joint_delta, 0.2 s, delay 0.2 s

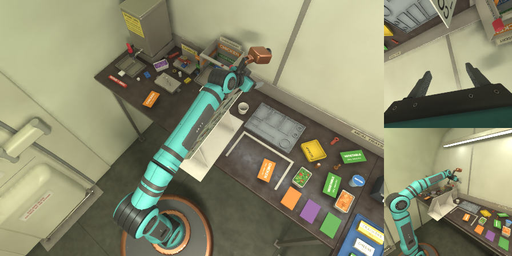R joints 7 -5 85 -20 46 25, 759 -141 1240, 75 -34 -56, 42 91 2, 83. Base. Camera 76 -260 2041, 39 27 -88, 46 -88 -6

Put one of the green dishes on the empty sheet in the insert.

R611545423533534460500 B500500500
